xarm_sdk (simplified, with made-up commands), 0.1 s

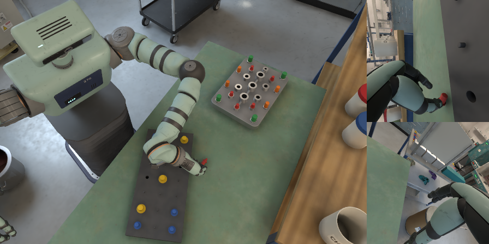R 508 -326 334, 0 0 -100, 98 -21 0, 81, tips 13 -10 103, 18 89 104, 3 90 105. L 639 152 37, -6 61 -79, -100 -9 1, 13, tips 13 -21 105, 13 -57 105, 5 -36 63. Base. Camera 845 -125 908, -37 35 -86, 68 74 1
right.set_servo_cartesian([507.7, -325.6, 334.1, 180.0, -0.1, 77.9])
right.set_gripper_position(850)
right.move_thumb(12.7, -10.3, 103.3)
right.move_index(17.8, 89.0, 104.3)
right.move_middle(3.4, 89.6, 105.3)
left.set_servo_cartesian([639.2, 152.2, 36.9, 179.6, 37.9, -85.0])
left.set_gripper_position(139)
left.move_thumb(12.8, -21.1, 105.0)
left.move_index(13.1, -57.3, 104.9)
left.move_middle(5.5, -36.4, 62.8)
base.move(0.0, 0.0, 0.0)

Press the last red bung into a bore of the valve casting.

right.set_servo_cartesian([507.8, -325.1, 334.2, 180.0, -0.1, 77.9])
right.move_thumb(12.6, -10.3, 103.3)
left.set_servo_cartesian([638.9, 159.9, 28.3, 179.5, 38.0, -86.6])
left.set_gripper_position(137)
left.move_index(13.0, -57.4, 104.9)
left.move_middle(4.6, -36.4, 62.3)
base.move(0.1, 0.1, 0.0)
